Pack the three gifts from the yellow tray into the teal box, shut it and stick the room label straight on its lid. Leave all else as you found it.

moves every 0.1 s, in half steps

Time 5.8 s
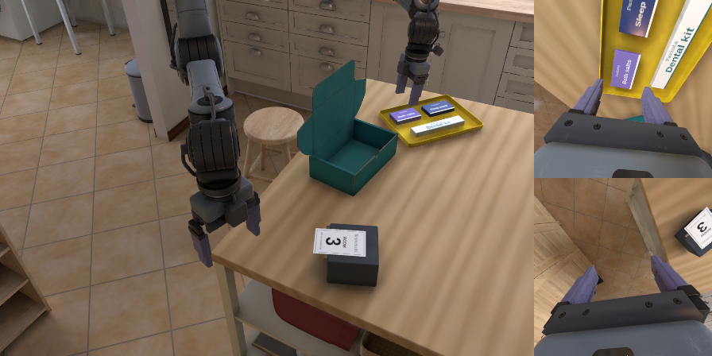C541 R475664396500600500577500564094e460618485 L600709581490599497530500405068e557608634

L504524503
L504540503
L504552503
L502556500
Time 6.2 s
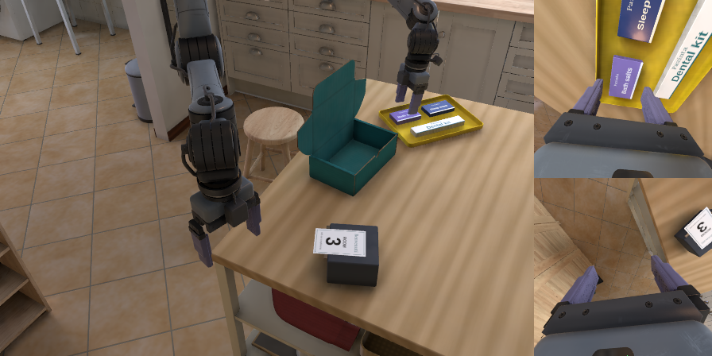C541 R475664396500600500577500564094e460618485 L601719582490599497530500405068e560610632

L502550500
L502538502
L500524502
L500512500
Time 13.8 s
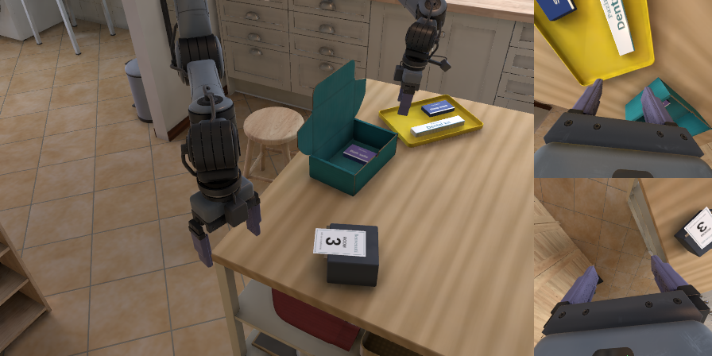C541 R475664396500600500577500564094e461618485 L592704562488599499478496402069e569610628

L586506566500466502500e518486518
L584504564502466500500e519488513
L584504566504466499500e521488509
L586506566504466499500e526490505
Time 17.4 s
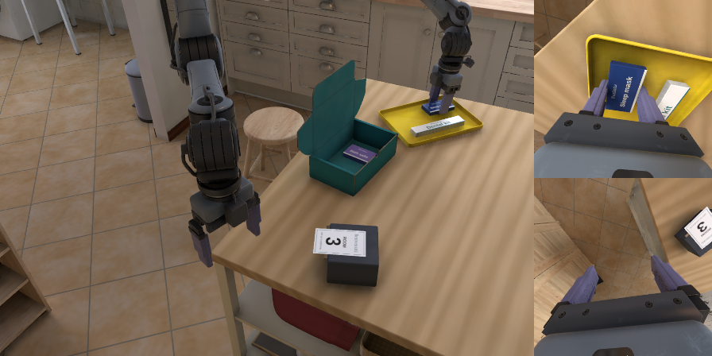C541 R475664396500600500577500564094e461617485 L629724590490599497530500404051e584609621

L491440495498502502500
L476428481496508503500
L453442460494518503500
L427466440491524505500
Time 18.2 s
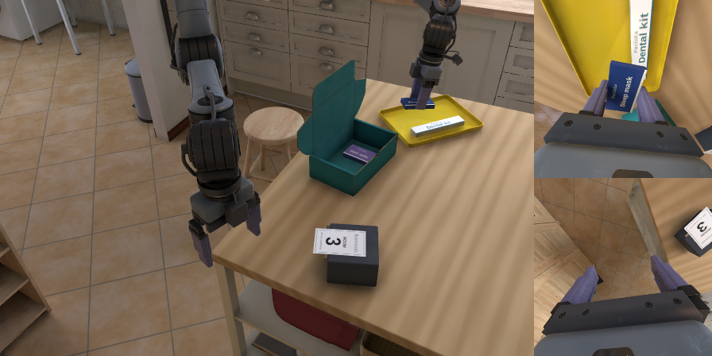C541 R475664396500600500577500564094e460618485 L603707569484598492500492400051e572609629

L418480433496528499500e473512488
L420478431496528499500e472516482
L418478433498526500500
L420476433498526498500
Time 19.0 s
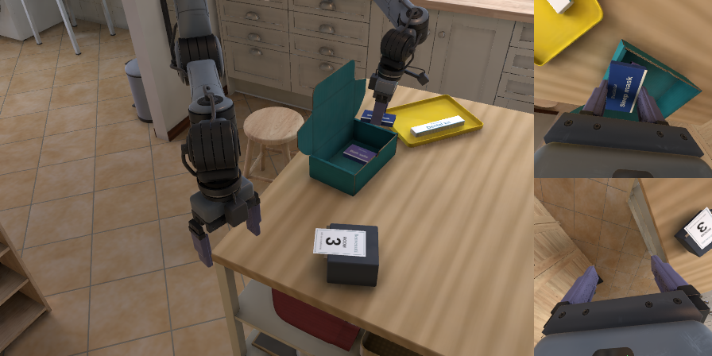C541 R475664396500600500577500564094e460618485 L569699541484599497461491408051e563616618

L420496433503526496500e489518448
L418500435503528494500e492518440
L422504435505528495500e495516433
L427508440507524493500e495512429
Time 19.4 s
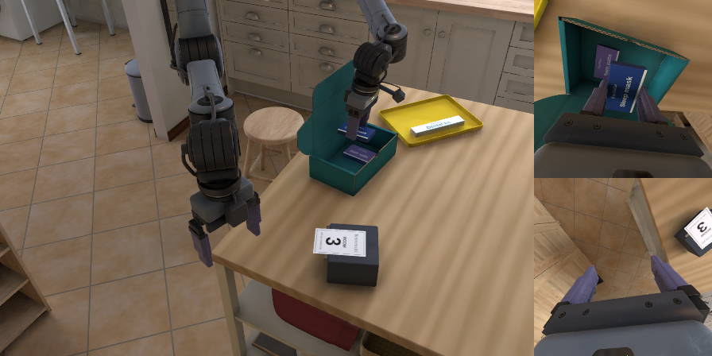C541 R475664396500600500577500564094e460618485 L550699525489599503441496419051e561620604

L447512455507518495500e500508439
L467512473504512497500
L487508490502506498500
hold
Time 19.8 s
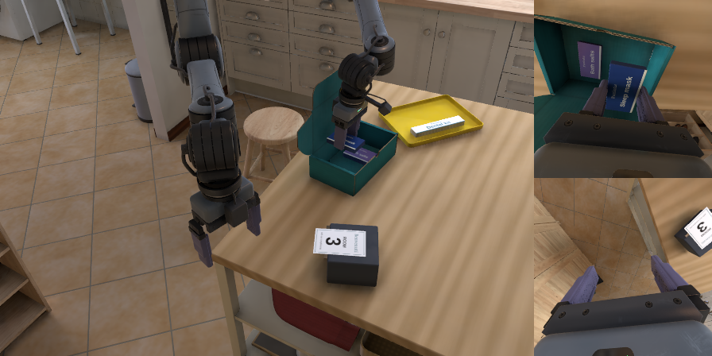C541 R475664396500600500577500564094e460618485 L544702519492599507435500424051e561621595

hold
hold
hold
L500516500
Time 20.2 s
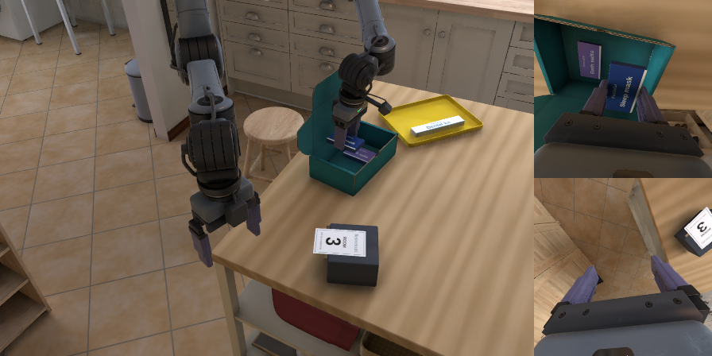C541 R475664396500600500577500564094e461618485 L544702520492599507435500424051e561621595

L498536500
L500560498
L500578498
L502580500
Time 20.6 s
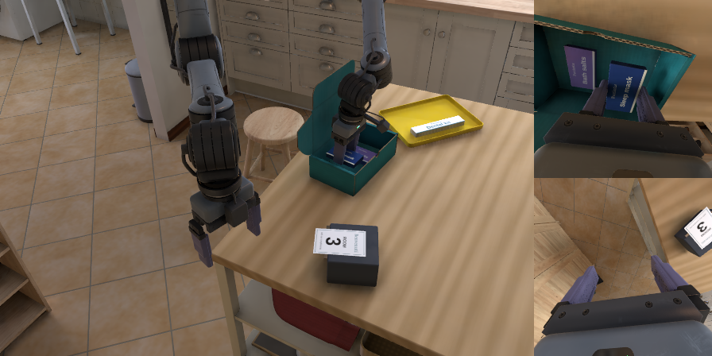C541 R475664396500600500577500564094e460618485 L543716519492599507435500424051e568620590

L500572500
L500554500
L500534500500500500515
L500514500
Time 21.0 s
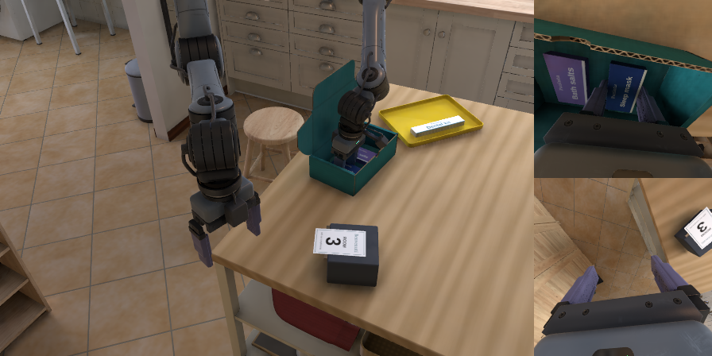C541 R475664396500600500577500564094e460618485 L544727519492599507435500424051e569620583

hold
hold
hold
hold
L500486500
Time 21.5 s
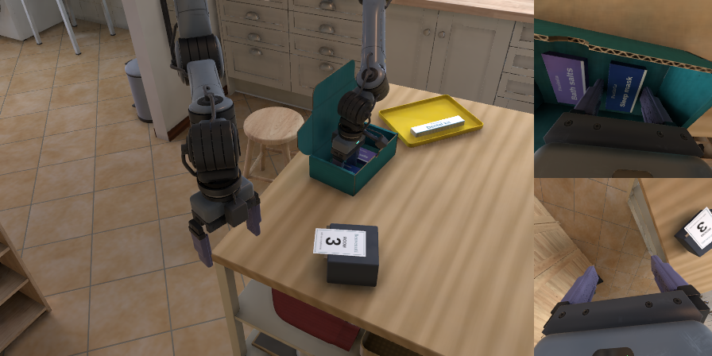C541 R475664396500600500577500564094e461618485 L543727519492599507435500424066e569620583

L500468500
L500442502e495502538
L500418502498500500484
L505410505498498498500
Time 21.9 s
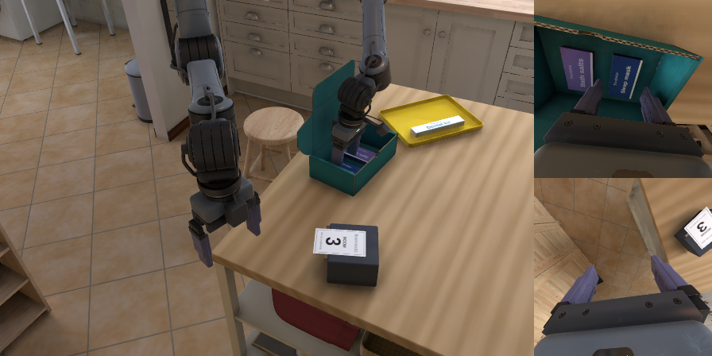C541 R475664396500600500577500564094e461618485 L543717519492599507435500424066e568620590

L517416508497494496500
L544446522491484493500
L567478539485474492500
L582492549485470492500
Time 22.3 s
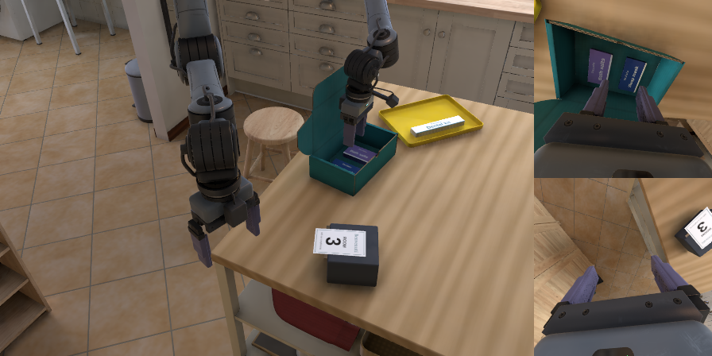C541 R475664396500600500577500564094e461618485 L552702524496600499444497417050e571618604

L584496551487470494500e550466581
L584498551489468494500e536466575
L585500556492468497500e528464566
L588500554494468499500e521466557
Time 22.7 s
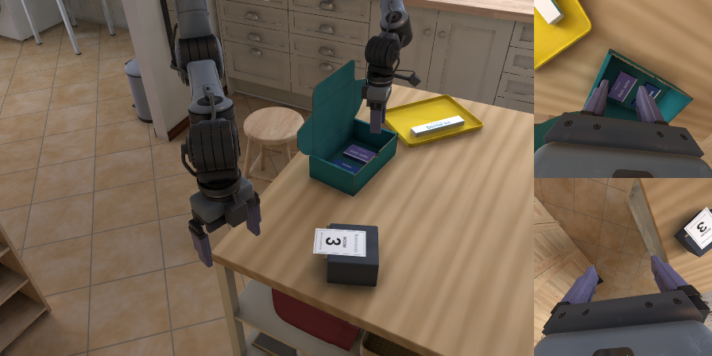C541 R475664396500600500577500564094e461618485 L571702536501600490465491407050e580610620

L586500554496468499500
L586502554496468501500
L588502554496468501500
L590504550500468502500
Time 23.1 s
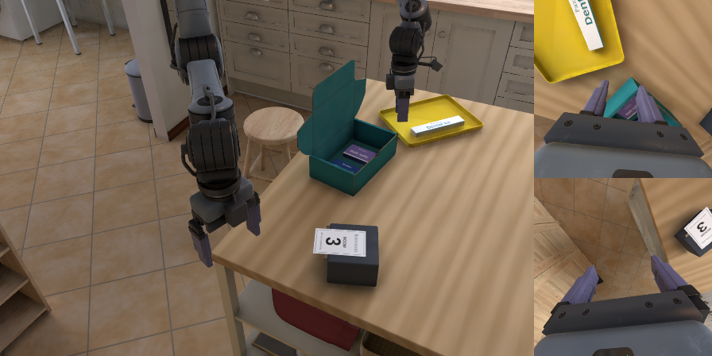C541 R475664396500600500577500564094e461618485 L590702548504599487489488401050e584604630

L589508546502468502500
L589514544504468503500e506496503
L589518546507468505500
L583520545509470505500
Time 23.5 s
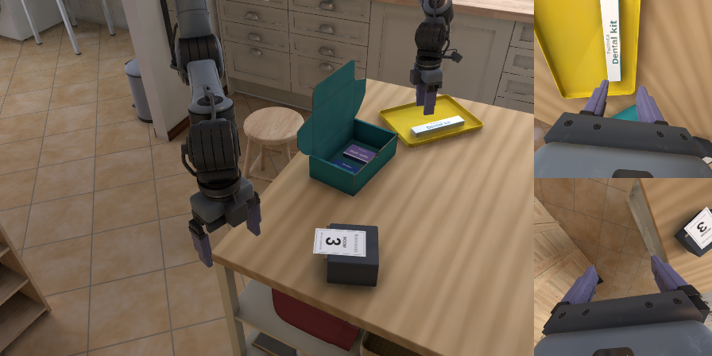C541 R475664396500600500577500564094e461618485 L607704557504599490510490401050e586602631

L573520540511472506500
L551522529511480506500
L528518516510488503500
L511510508506494503500
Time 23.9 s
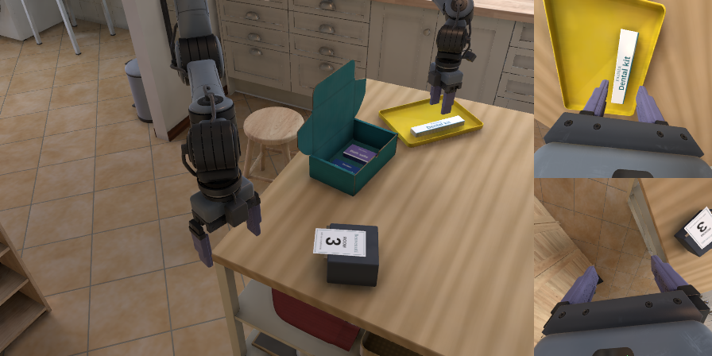C541 R475664396500600500577500564094e460618485 L621709564500600499529499404050e589604625

hold
hold
hold
hold
hold
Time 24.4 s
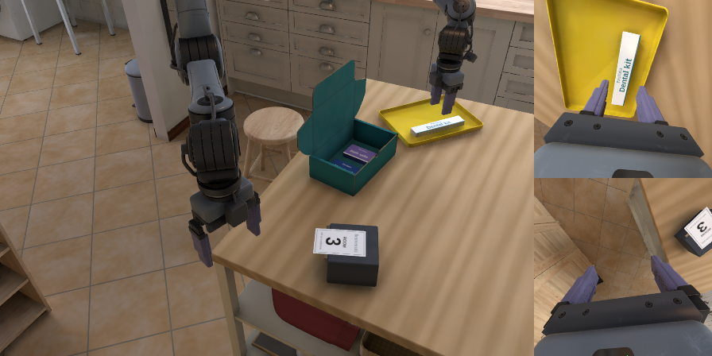C541 R475664396500600500577500564094e460618485 L622709565500600500530500405050e589604625

L500510500
L500524500
L500542498
L500554500
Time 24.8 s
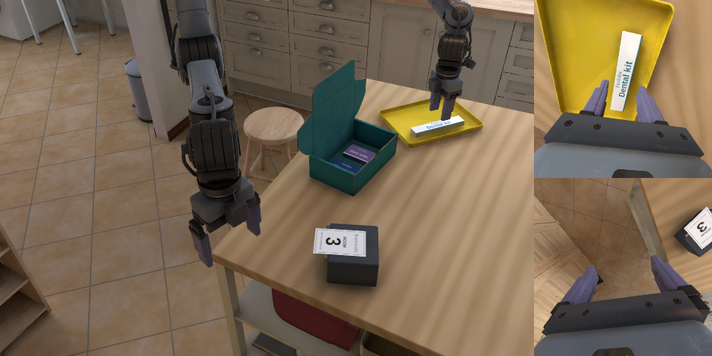C541 R475664396500600500577500564094e461618485 L622716565499600500530500405050e589605622

L498556500
L500550500500500498500
L500538500
L500524500
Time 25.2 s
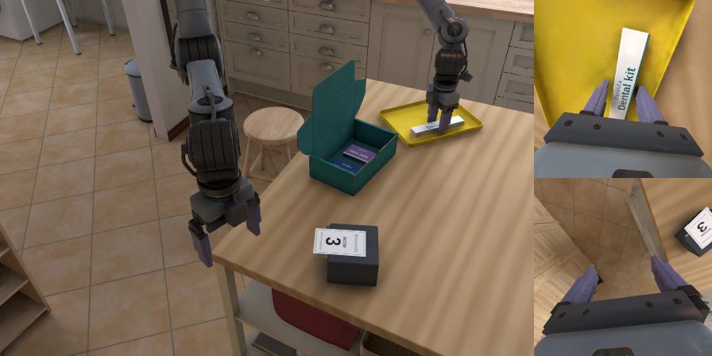C541 R475664396500600500577500564094e460618485 L622726565500600500530500405050e589608616

L500510500
hold
L500500502
L500500500500500500482
hold
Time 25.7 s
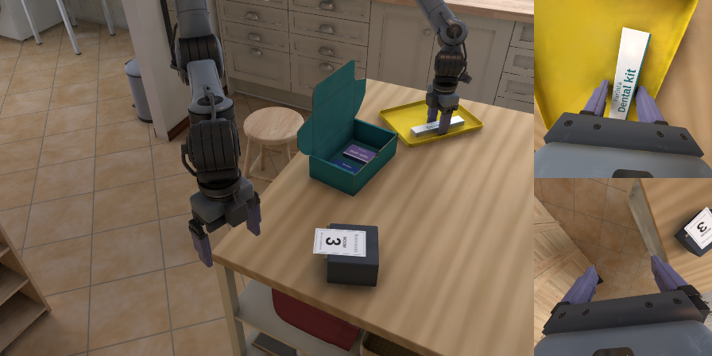C541 R475664396500600500577500564094e460618485 L622727565500600500530500405050e589609615

L500500500
hold
hold
L500500500500500500497
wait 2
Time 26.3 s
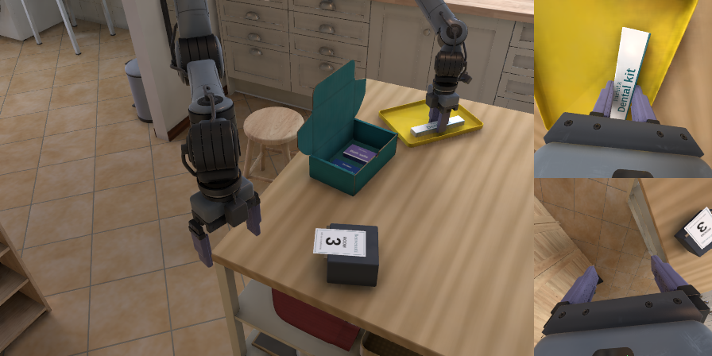C541 R475664396500600500577500564094e461618485 L622727565500600500530500405033e589609615

L500484500
L500464500
L496440497502498498500e493488535
L485422490504494497500e487490537
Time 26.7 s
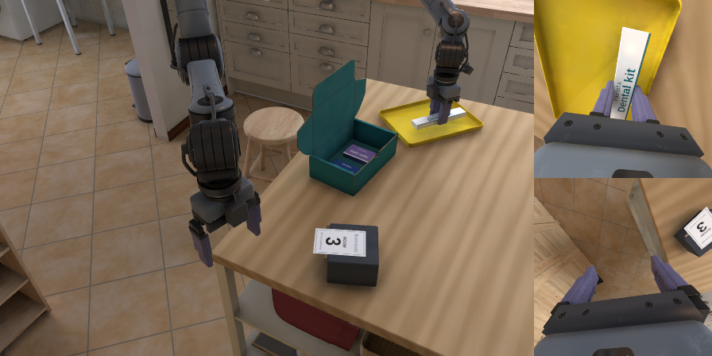C541 R475664396500600500577500564094e461618485 L621717564501600501531501405033e588607620

L461424477509488493500e477500523
L438436464513482492500e463516503
L423444454511480491500e449528487
L420446451509480493500
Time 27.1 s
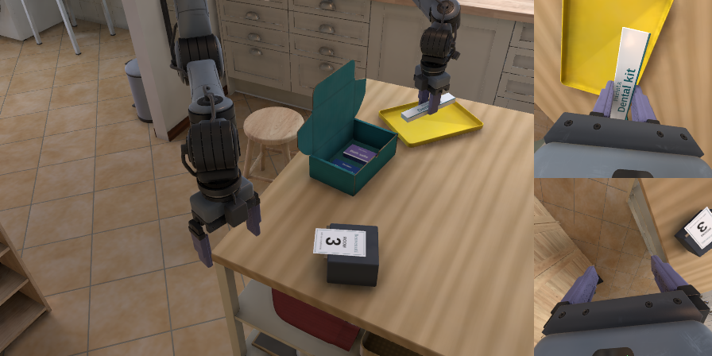C541 R475664396500600500577500564094e460618485 L607703556507599509543505410033e581609622

L420448451504480497500
L420452451503480496500
L418456451500480498500
L412464450500480498500
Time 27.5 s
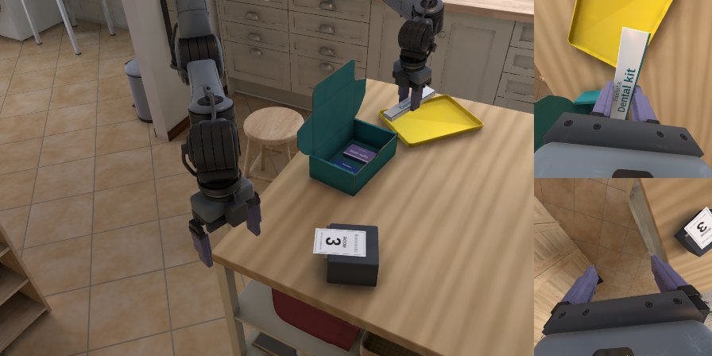C541 R475664396500600500577500564094e460618485 L590692546507599511556505418033e563617615

L410486450498480498500
L410506448496482499500
L414518448496482501500
L410528446494482503500
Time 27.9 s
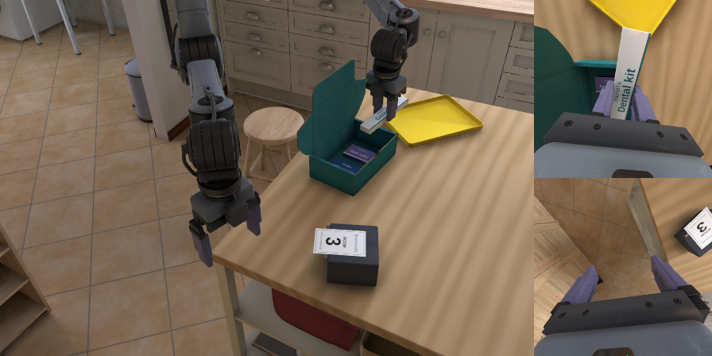C541 R475664396500600500577500564094e460618485 L570694534506599510568503426033e559618611

L412532448489482505500
L421534453487484506500
L442530466487488508500
L467524477489492507500
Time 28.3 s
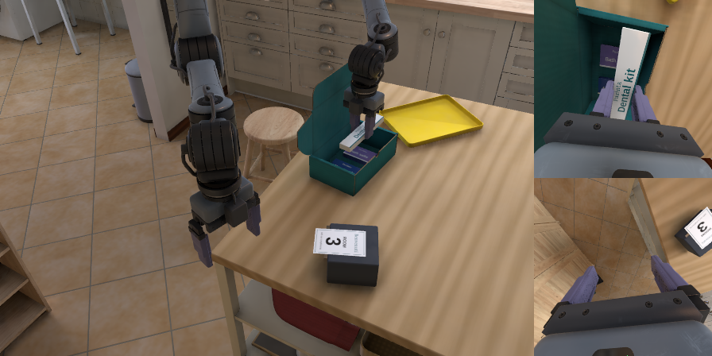C541 R475664396500600500577500564094e460618485 L555701525501600502575500434033e567618606

L485512490
L496504497
hold
hold
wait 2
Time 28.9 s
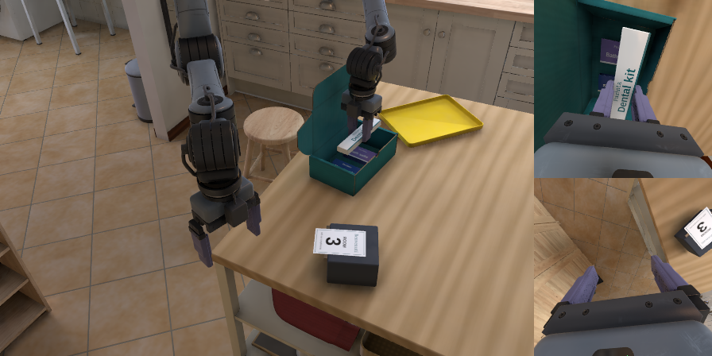C541 R475664396500600500577500564094e461618485 L554702524500600500576500435033e568618606

L500514500
L500530500
L500552498
L498568500
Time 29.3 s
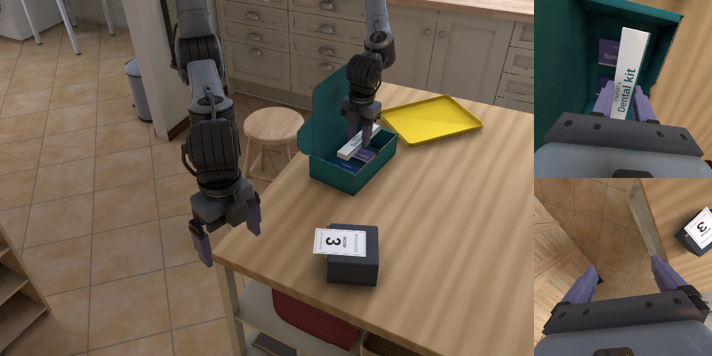C541 R475664396500600500577500564094e461618485 L554708524500600500576500435033e571618603

L500570500
L500560500
L500544500
L500528500498500500515
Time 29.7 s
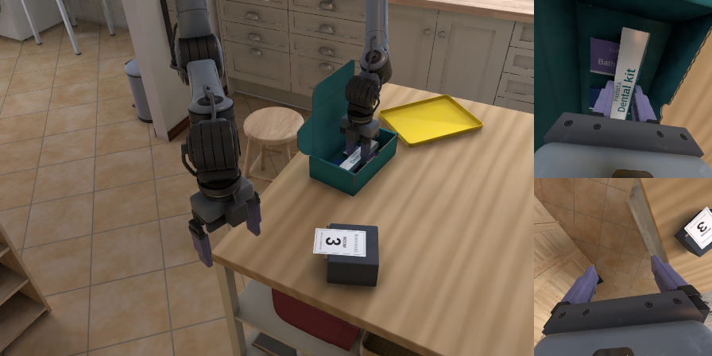C541 R475664396500600500577500564094e460618485 L554722524500600500576500435033e573618597

L500514500
hold
hold
hold
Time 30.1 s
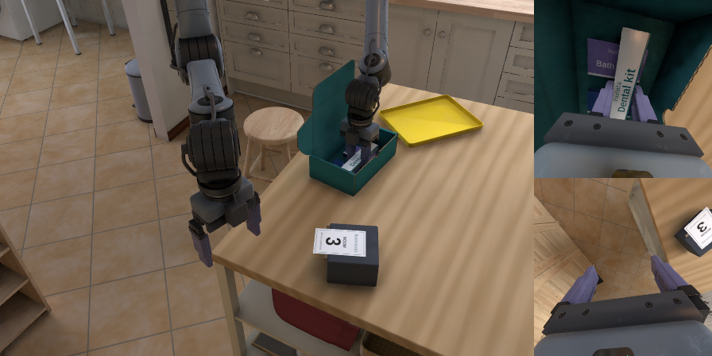C541 R475664396500600500577500564094e460618485 L554723524501600500576499435034e573619596

hold
hold
hold
R506502513496496501460 L500484500
R514506530492492503460 L500462500
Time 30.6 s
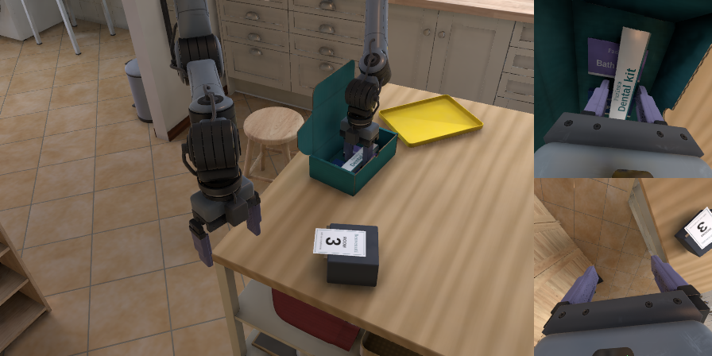C541 R475664396500600499577500564094e460618487 L554723524501600500576499435048e573618597

R523514555488486502460 L500434502
R531518575481480504500 L504414503502500500478
R537518588481478506500 L525416507501502490500
R536516592483476506500 L551434515499506478500
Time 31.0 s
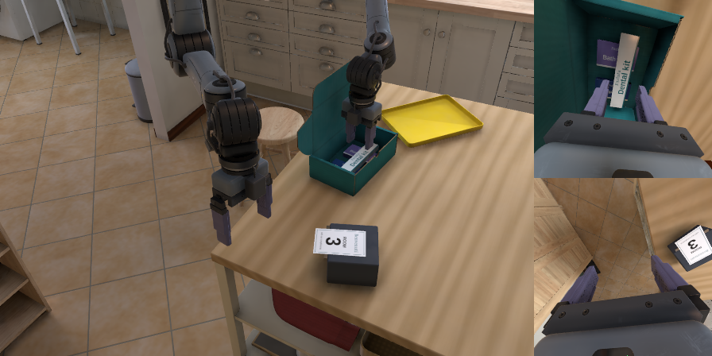C541 R482667412497599486567512573094e452621504 L556706525503600500575497434048e573617604

R536512592487476504500 L574454532500508470500
R536510594489478505460 L586468550500510468500
R536508594492478503460 L584472566500510472500
R534508595494476503468 L577472575499510476500
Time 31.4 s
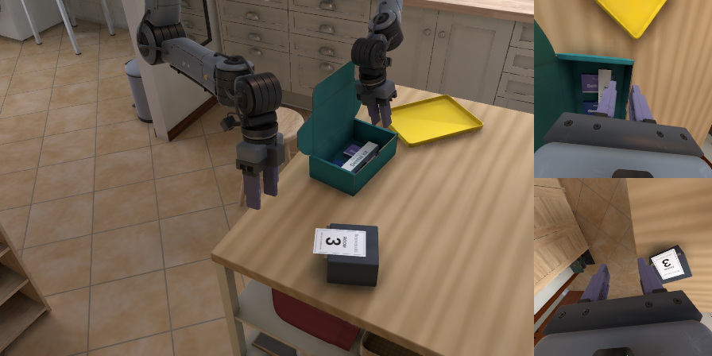C541 R490669433497597476552522582043e434618515 L573697535525597498568481429026e591609611

R532508597496478503500 L567474586501510480500
R532506597497478504500 L561472589502510486500
R531504599499478504500 L551472591503510490500
R529502599499478504500 L542472596503508494500
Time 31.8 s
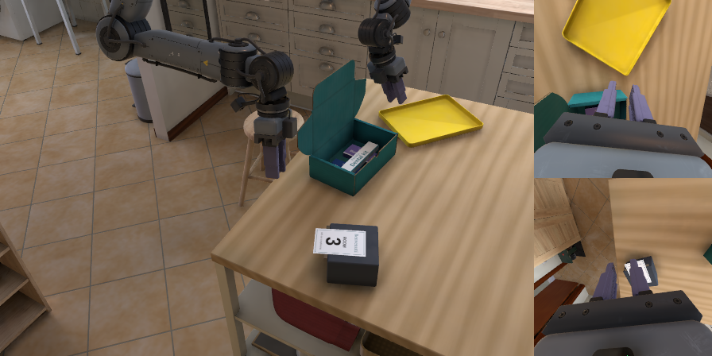C541 R496670452498596474539525589026e416611507 L585692552536593497561474425026e610591618

R525502598499478504500 L533472599503508496500
R525502598501478504500 L529472601502508498500
R523500600501478504500 L521472604502510500500
R521498600501478504500 L514470605502510502500
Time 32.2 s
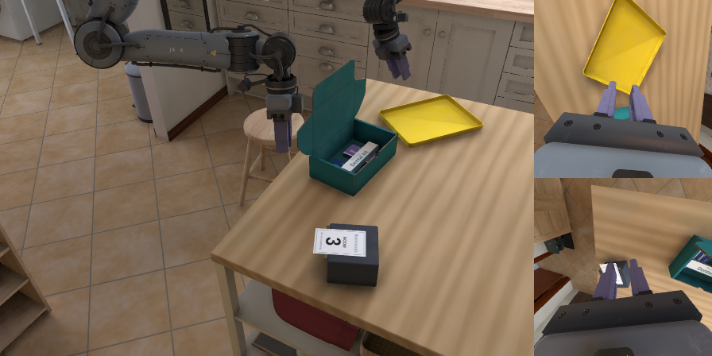C541 R502671478500596473521526594026e413605485 L593684576537593495554474420026e620573625

R517498599501478504500 L507470604502508502500
R517496601503478504500 L498468605504508503500
R513496601503478504500 L486468603503508504500
R511496602504478503500 L477466600501508506500
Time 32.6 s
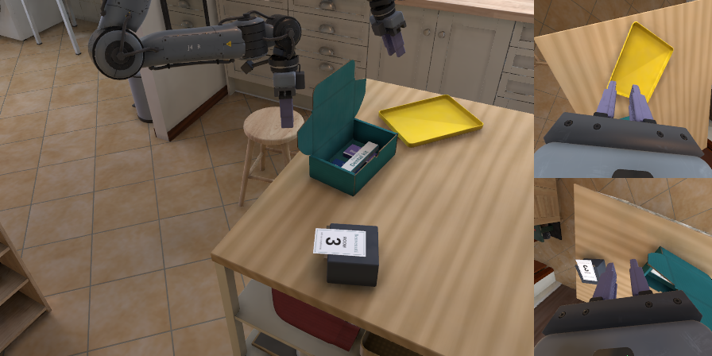C541 R505670498501597475506525597026e424606475 L593678596535594495550477416026e619560636

R507494600504478503500 L456466587501508508500e480460546
R503494601506478503500 L434466570502508512500
R497494602506478501500 L415472533502508516500
R490494604508478501500 L402480491501506520500
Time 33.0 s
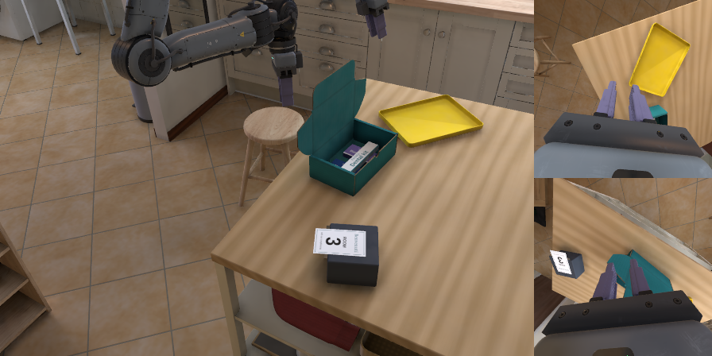C541 R505669524504598479487521597026e435611476 L579670614525597494546483413026e616554642

R479494600510478501500 L401492455500506528500
R469496601512478500500 L410500436500506532500
R459498594514478498500 L425504426500506534500
R446500586517480496500 L438504431500506534500
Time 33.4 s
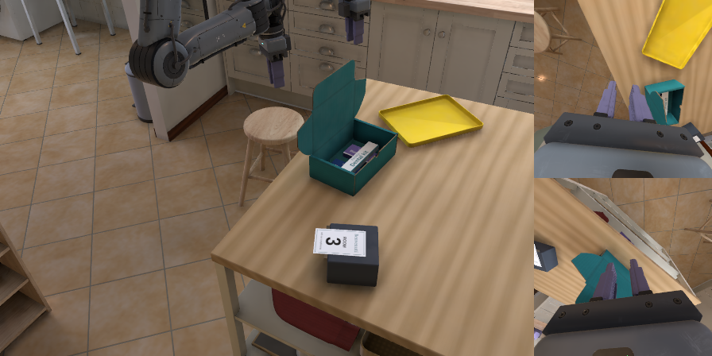C541 R499668546507599488471513595026e441614479 L559669601503600493545493411026e617558640

R434502572519480494500 L460502450501504526500
R428506555521480495500 L478502471502502518500
R435510532517486496500 L490502485501500510500
R456510514512490498500 L499502496501500504500
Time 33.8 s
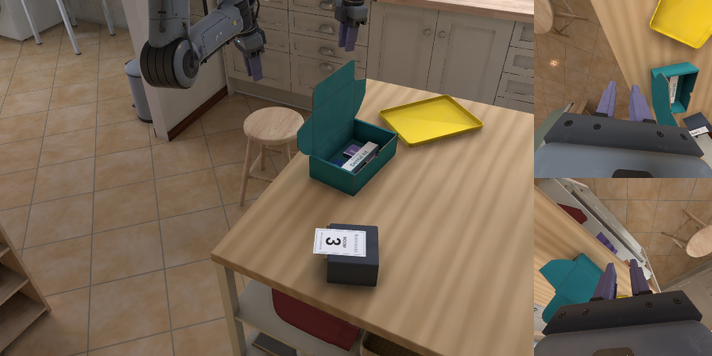C541 R485669558512599501459504591026e450611471 L553669594489599494544499410026e619559637

R477506505
hold
R498500500502500500500
hold
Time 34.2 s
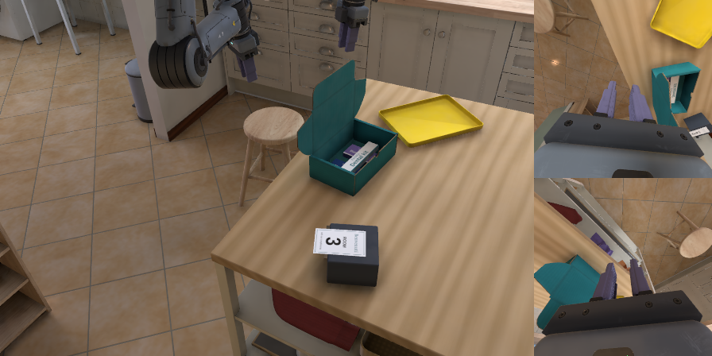C541 R481669559512599506456500590026e453610468 L553670594488599494544500410026e619559637

hold
B500499501
B506498508
B518495521
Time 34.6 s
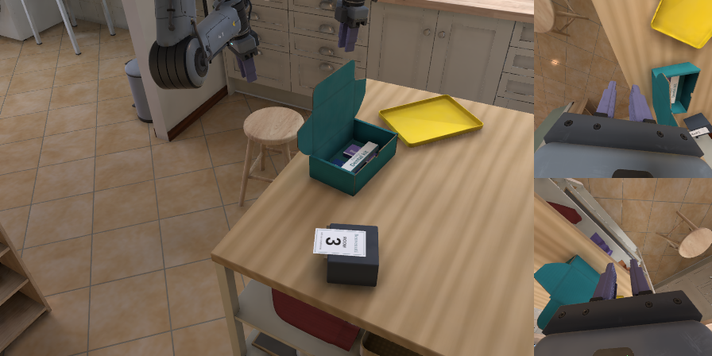C541 R481669558512599507455500589026e454610467 L553670593487599494544500410026e618559637

B532491536
B543488550
B552487560
B558486566
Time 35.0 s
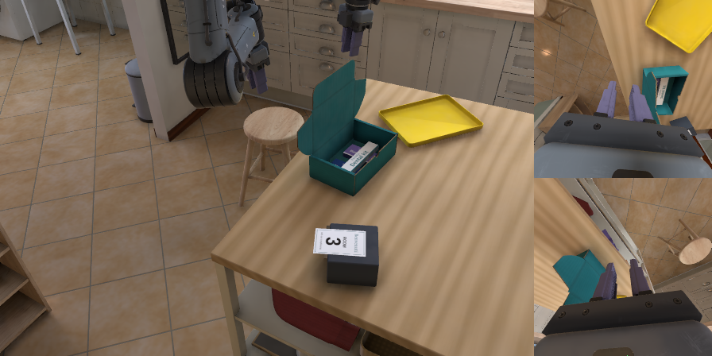C541 R489670539511599508443500582026e476610445 L555670584489599492557500418026e614559637

B559486568
B556486566
B549487558
B540489547
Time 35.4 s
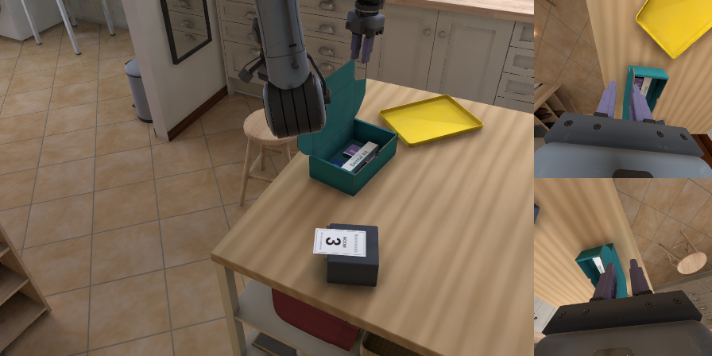C541 R505670515510599510428500569026e510610420 L561670572490599490572500430026e608559636

B529493534
B516496518
hold
hold
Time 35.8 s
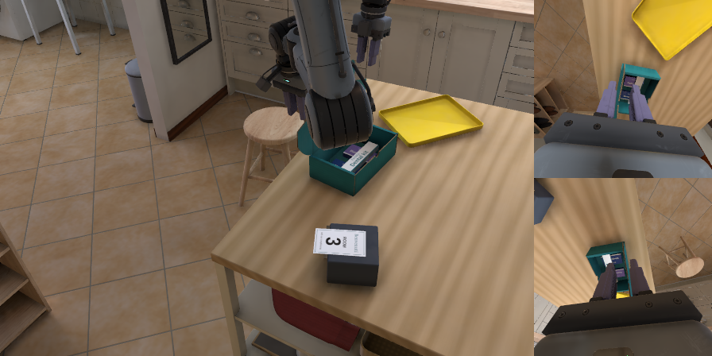C541 R512670508509599511423500564026e523610414 L564670569491599490576500435026e606559635

hold
L502500500
hold
hold
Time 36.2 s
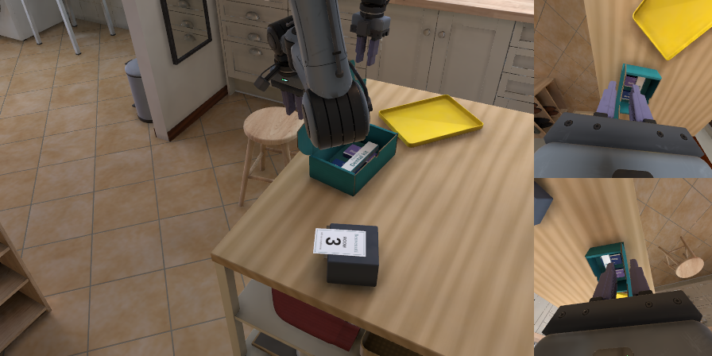C541 R511670508509599511424500565026e522610414 L563670569491599490576500435026e606559635

R500512500 L500512498
R500526502 L500526498
R504542503500502500500 L499542496
R503554504 L497554496
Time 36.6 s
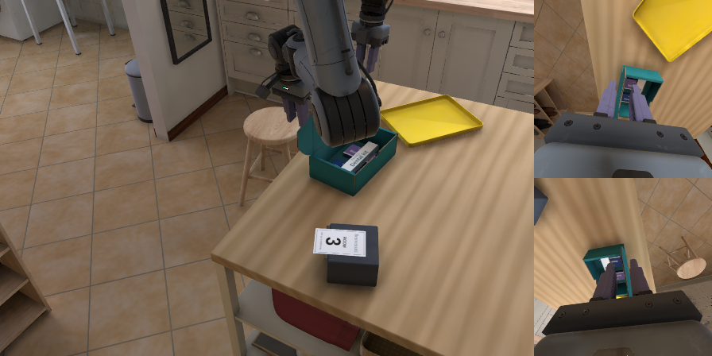C541 R512677509509599511424500565026e526610416 L563677569491599490576500435026e607563633

R505558505 L497556494
R505552505 L497552496
R503540504 L497540496
R502528502 L496526497
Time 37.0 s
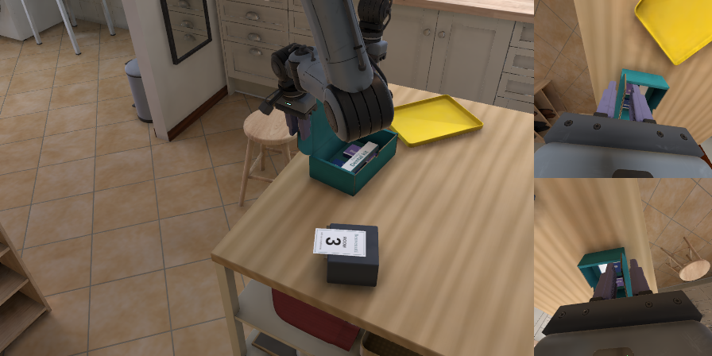C541 R513687510509599511424500565026e532610420 L562687567491599490576500435026e607572629

R502514502 L498512498
L500504500
hold
R498500500500500500481 L500500500500500500481
hold
